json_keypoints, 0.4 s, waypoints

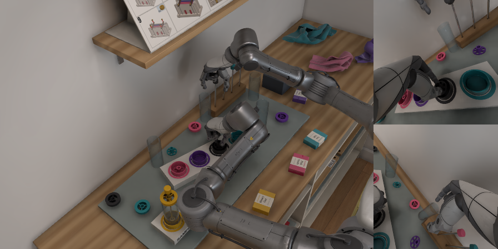R 760 -178 215, 0 -1 -100, 93 36 0, 43, tips 12 10 134, 17 91 135, 7 47 80, -11 43 71. L 654 -60 81, 0 0 -100, -100 -1 0, 3, tips 16 -36 134, 18 -62 135, 7 -49 68, -11 -47 60. Base. Camera 92 701 1084, 50 -52 -69, -76 -64 -6
{"right": {"points": [759.9, -177.6, 334.7, 730.6, -189.4, 214.8, 789.2, -167.2, 214.6], "thumb": [12.0, 10.2, 134.1], "index": [16.5, 91.2, 135.4], "middle": [6.8, 46.8, 80.0], "ring": [-10.7, 43.4, 71.1]}, "left": {"points": [653.6, -59.9, 201.0, 642.4, -60.0, 81.0, 665.3, -59.8, 81.0], "thumb": [16.3, -36.4, 133.8], "index": [17.6, -62.3, 135.4], "middle": [7.2, -48.9, 67.8], "ring": [-10.9, -46.9, 60.4]}, "base": [0.0, 0.0, 0.000]}

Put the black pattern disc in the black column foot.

{"right": {"points": [760.0, -177.0, 335.3, 730.7, -188.9, 215.4, 789.2, -166.7, 215.2], "thumb": [11.7, 9.9, 134.1], "index": [16.5, 91.4, 135.4], "middle": [6.8, 46.6, 80.0], "ring": [-10.7, 43.4, 71.2]}, "left": {"points": [654.8, -61.0, 176.6, 644.1, -60.6, 56.7, 664.6, -60.3, 56.6], "thumb": [17.1, -48.9, 129.9], "index": [19.1, -50.9, 131.1], "middle": [7.1, -47.9, 69.0]}, "base": [0.0, -0.1, 0.000]}
